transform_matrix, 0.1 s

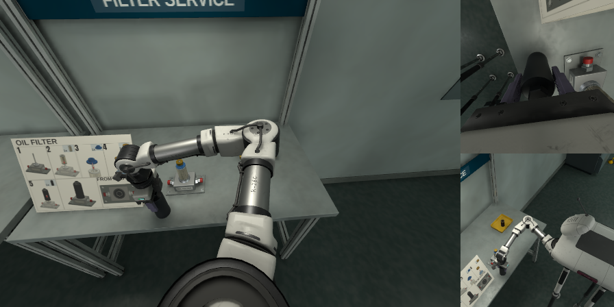R 608 238 88, 1 -1 -100, 100 2 1, 58. Base. Head -5 44. Camera 251 -7 659, 71 -6 -70, -9 -100 0
matrix: -0.022 1.000 0.006 0.608 1.000 0.022 -0.010 0.238 -0.011 0.005 -1.000 0.088; gripper: 0.058
base: 0.000 0.000 0.000
head: -0.088 0.775

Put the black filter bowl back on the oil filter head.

matrix: -0.048 0.999 0.006 0.608 0.999 0.048 -0.010 0.238 -0.011 0.005 -1.000 0.094; gripper: 0.048
head: -0.086 0.774
